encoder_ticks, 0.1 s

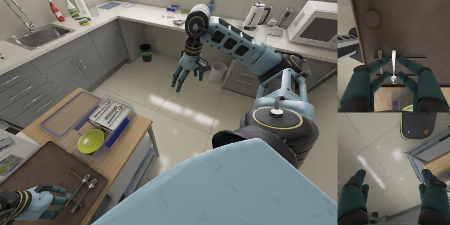R joints 62 75 -45 118 -88 109 130, 399 -331 231, 0 0 -100, 0 100 0, 112, tips 19 -66 131, 19 66 131, -19 66 131, -19 -66 131. L joints 70 93 -92 140 -107 75 80, 296 305 66, 1 0 -100, 86 50 0, 15, tips 19 16 131, 19 -16 131, -19 -16 131, -19 16 131. Torso joints 710. Base. Camera 111 -39 577, 46 -31 -83, -55 -83 0
2750,2898,1538,3387,1045,3288,3531,112,19,-66,131,19,66,131,-19,66,131,-19,-66,131,2848,3104,997,3645,832,2901,2956,15,19,16,131,19,-16,131,-19,-16,131,-19,16,131,710,0,0,2048

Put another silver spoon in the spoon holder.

2750,2899,1538,3387,1045,3288,3531,112,19,-66,131,19,66,131,-19,66,131,-19,-66,131,2848,3103,997,3645,831,2902,2958,15,19,15,131,19,-16,131,-19,-15,131,-19,16,131,710,0,0,2048
